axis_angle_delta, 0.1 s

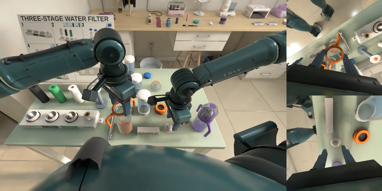R 298 -211 70, -2 -1 -100, 99 -10 -2, 46. L 361 -31 170, -2 3 -100, 89 45 -1, 56. Base. Head -19 50. Camera 103 -25 517, 61 -21 -76, -32 -95 0

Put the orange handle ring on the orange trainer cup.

left position: 0.3 -0.2 -2.6; rotation: 0.90 0.44 -0.02 1.8; gripper: 4.6
